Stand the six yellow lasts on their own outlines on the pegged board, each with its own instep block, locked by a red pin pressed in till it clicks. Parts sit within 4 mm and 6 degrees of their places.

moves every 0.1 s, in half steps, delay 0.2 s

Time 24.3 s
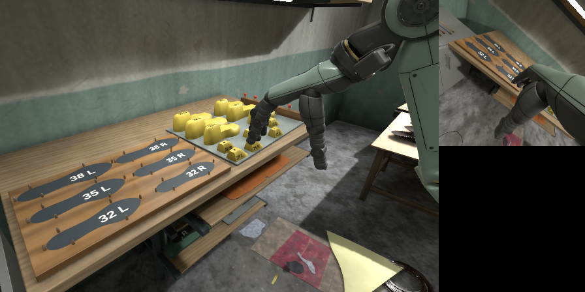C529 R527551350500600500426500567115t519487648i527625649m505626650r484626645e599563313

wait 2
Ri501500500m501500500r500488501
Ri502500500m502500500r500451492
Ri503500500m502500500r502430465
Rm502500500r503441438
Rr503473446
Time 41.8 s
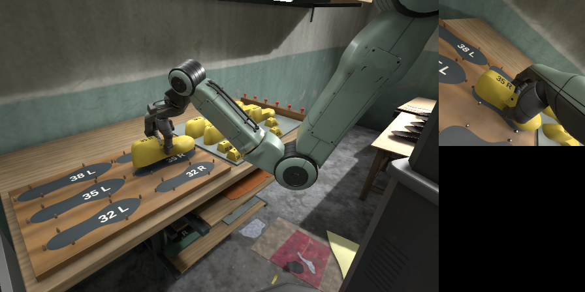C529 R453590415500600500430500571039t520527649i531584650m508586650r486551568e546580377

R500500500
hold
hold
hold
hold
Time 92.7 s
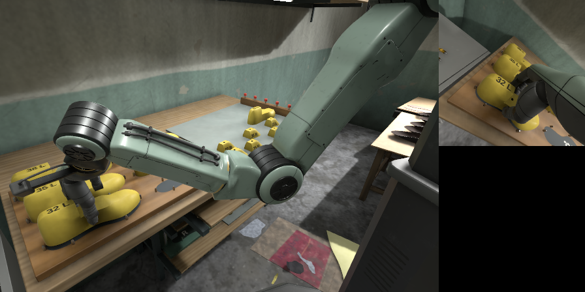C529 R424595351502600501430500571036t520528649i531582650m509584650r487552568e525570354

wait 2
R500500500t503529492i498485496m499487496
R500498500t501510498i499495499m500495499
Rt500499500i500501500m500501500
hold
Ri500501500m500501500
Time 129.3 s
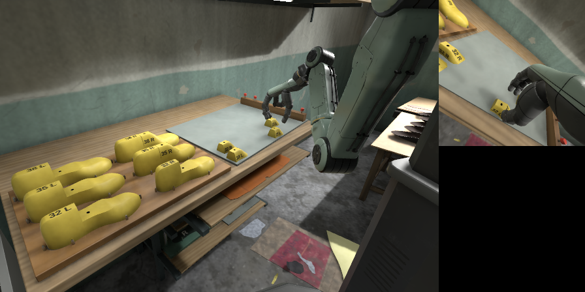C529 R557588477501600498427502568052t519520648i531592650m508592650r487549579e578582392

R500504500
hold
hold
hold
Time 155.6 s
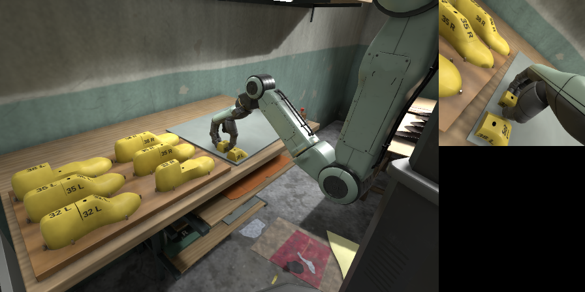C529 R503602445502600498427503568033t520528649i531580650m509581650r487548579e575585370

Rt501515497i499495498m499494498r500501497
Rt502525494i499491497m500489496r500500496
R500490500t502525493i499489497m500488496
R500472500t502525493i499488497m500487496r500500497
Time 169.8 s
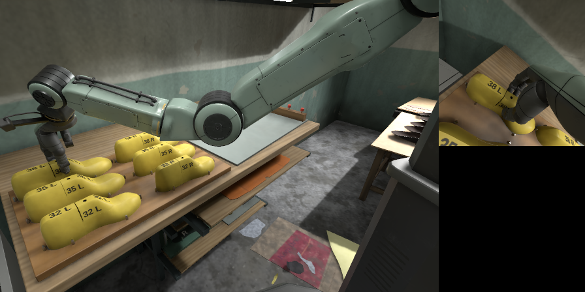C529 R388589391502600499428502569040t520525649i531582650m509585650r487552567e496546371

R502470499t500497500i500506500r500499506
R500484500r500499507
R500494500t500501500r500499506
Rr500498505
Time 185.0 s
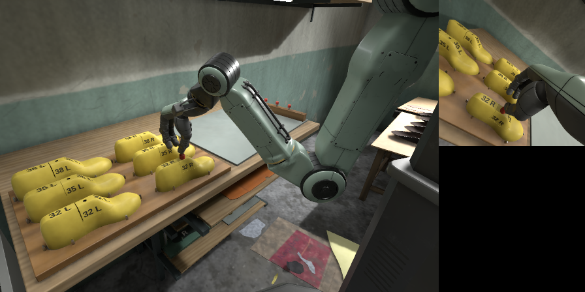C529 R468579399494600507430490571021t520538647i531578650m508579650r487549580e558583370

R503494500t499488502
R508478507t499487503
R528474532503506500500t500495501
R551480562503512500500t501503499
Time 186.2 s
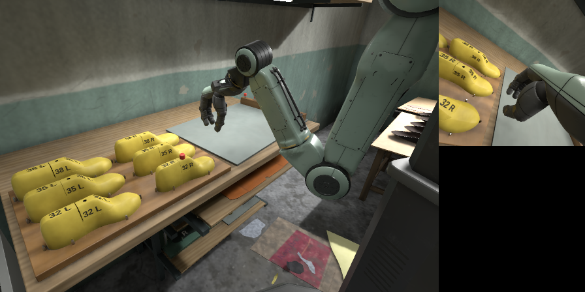C529 R497574433495599509446490584028t520532649i531579650m508580650r487549580e567584374

R569500581503516500500
R570500580503516500500
R570500582504514499500
R570500582503514498500
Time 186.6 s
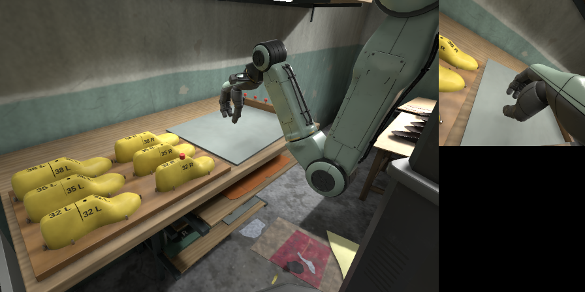C529 R512574451496599510457489589028t520532649i531579650m508580650r487549580e569584377

R570500580502516499500
R570500580503516500500
R570500580503516500500
R573500580502516499500
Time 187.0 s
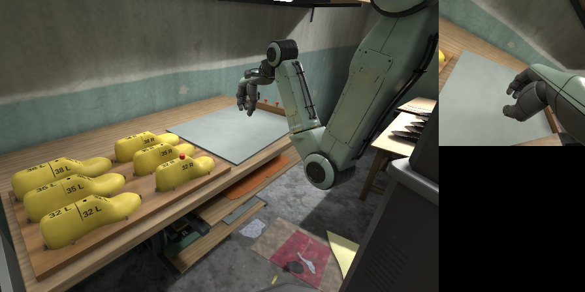C529 R528574469497599511467488594028t520532649i531579650m508580650r487549580e569584383

R571498581502514499500
R571498581503514500500
R572500578503516500500
R573500577502516499500
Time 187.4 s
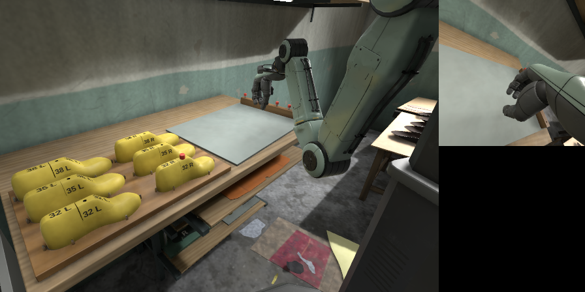C529 R544574487497599512477488597028t520532649i531579650m508580650r487549580e571582393

R573498580503516498500
R572500578503516498500
R572500578503514500500
R573502577503514500500
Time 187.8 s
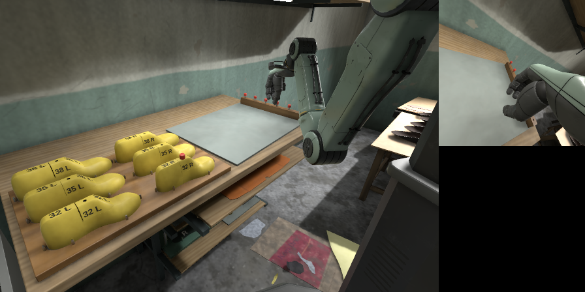C529 R560574504499599512488488599028t520532649i531579650m508580650r487549580e574578404

R573504577503516500500
R572510576502516499500
R564520569502514499500
R554528559504510499500
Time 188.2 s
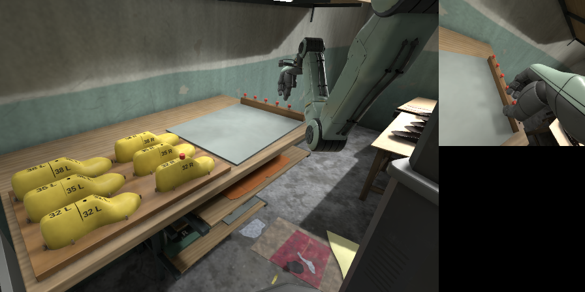C529 R577575521500599513499487599028t520532649i531579650m508580650r487549580e579574415

R535530538504508499500
R516528520
R503518508502502499500
R498510501
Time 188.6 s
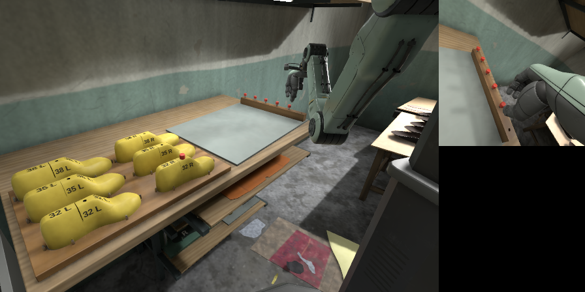C529 R585581530500599514505486599028t520532649i531579650m508580650r487549580e581572418

hold
hold
R500500500
hold
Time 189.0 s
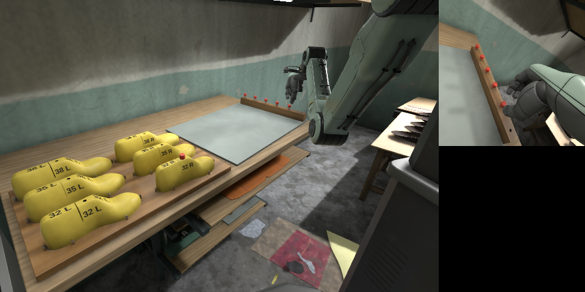C529 R585583530501599514505486599028t520532649i531579650m508580650r487549580e581572417

hold
R498512501
R498526501
R498532501
R500532500
R500526500
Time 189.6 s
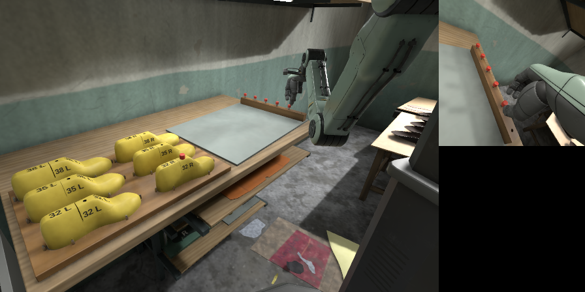C529 R585587530501599514505486599028t520532649i531579650m508580650r487549580e581573416

R500518500
R500510500
hold
hold
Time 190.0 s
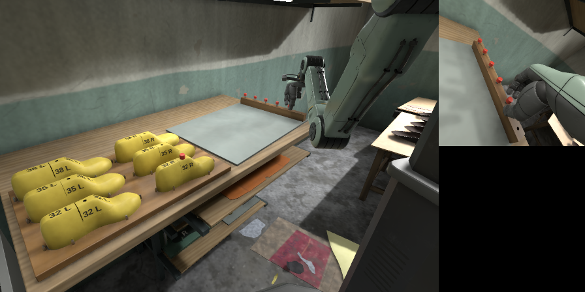C529 R585591530501599514505486599028t520532649i531579650m508580650r487549580e581574414

hold
Rt500504500i500496500m500497500
Rt500506500i500495500m500496500
Rt500506500i500495500m500496500
Rt500505500i500495500m500495500
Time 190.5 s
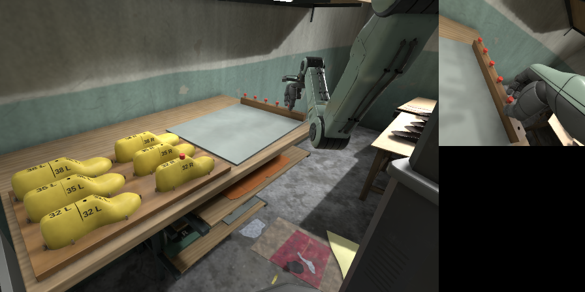C529 R585592530501599514505486599022t520535649i531576650m508577650r487549580e581574414

Rt500505500i500495500m500496500
Rt500505500i500495500m500495500
Rt500505500i500494500m500495500
Rt500505500i500494500m500495500
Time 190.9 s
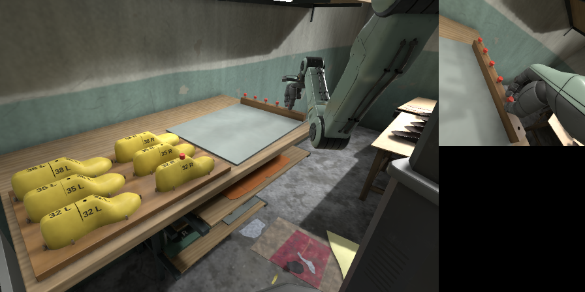C529 R585592530501599514505486599010t520542649i531570650m508572650r487549580e581574414

Rt500502499i500499499m500500499
Rt501512496i499496498m500496498r500500498
Rt502521492i498492496m500492496r500500496
Rt502526490i497488496m499488495
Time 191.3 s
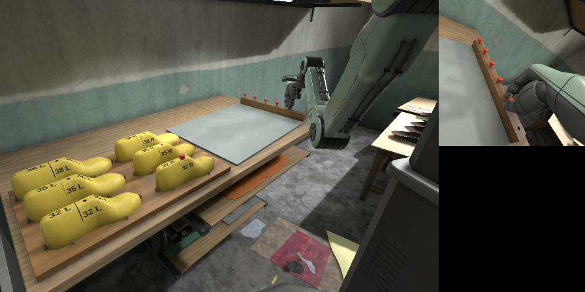C529 R585592530501599514505486599007t520543649i531568650m508571650r487549579e581574414

R500488500t502524490i497488495r500500496
R500468500m499488494r500500497
R500448500r500500497
R499436498r500501497
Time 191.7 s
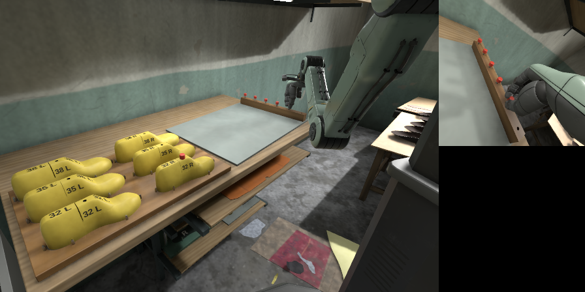C529 R585588530501599514505486599003t520546648i531567650m507570650r487549574e581573415

R492422493
R478412479500498500500r500501497
R455420456500494500500
R429450429498488501500t502523491r500501497
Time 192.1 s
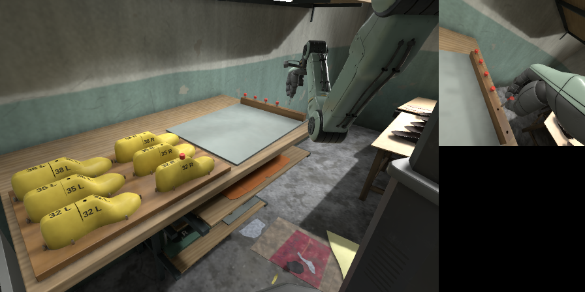C529 R583572528501599515505485599003t520546648i531567649m507570649r487550571e581570420

R410478411497486500500
R403494406497486500500
R403500403497486500500r499501499
R403502403498486501500
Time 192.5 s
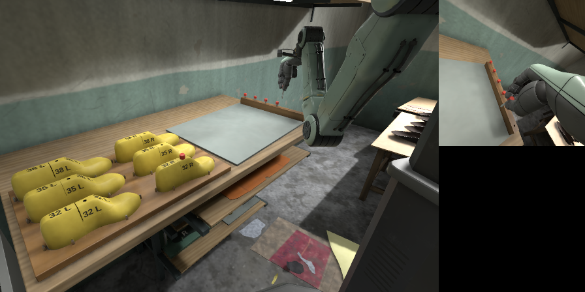C529 R565565511500599515496485599003t520546648i530567649m507570649r487551568e574575413

R403502403498486501500
R405502402497486500500
R405502402496486501500
R405504402497486502500
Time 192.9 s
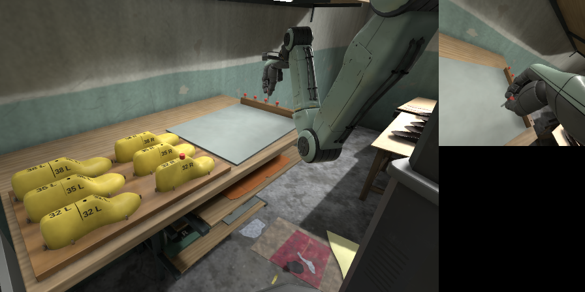C529 R544565489499599515486485598003t520546648i530567649m507570649r486552567e568580400

R406504403498486501500
R409502404497486500500
R411500407497486500500
R417502410497486502500
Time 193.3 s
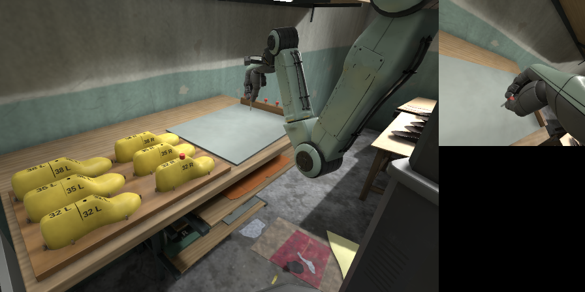C529 R524565468497599515477485596003t520546648i530567649m507570649r486552567e564582389

R421502412497486502500
R421502412497488500500
R420500411498488501500
R420502411498486501500
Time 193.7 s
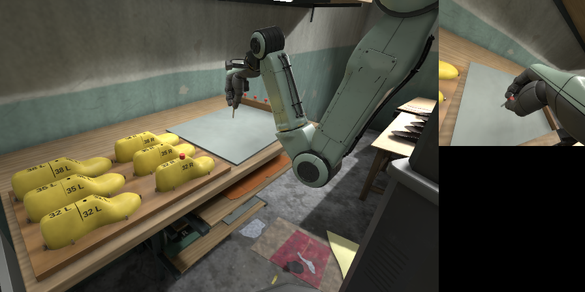C529 R507565449496599514468485594003t520546648i530567649m507570649r486552567e560583382

R422502411497486500500
R421500409497488500500
R419500406498486501500
R415502402498486501500
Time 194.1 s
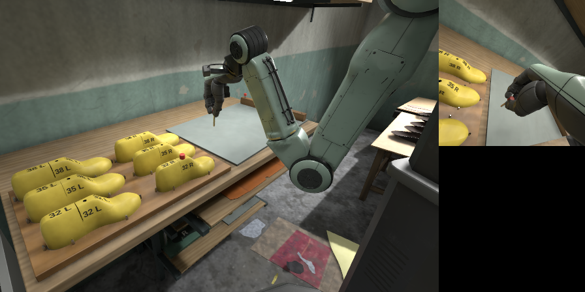C529 R489565429495599514460485590003t520546648i530567649m507570649r486552567e555582377

R414502397498486501500
R414502394498486501500
R416500396497486500500
R416500396497484500500
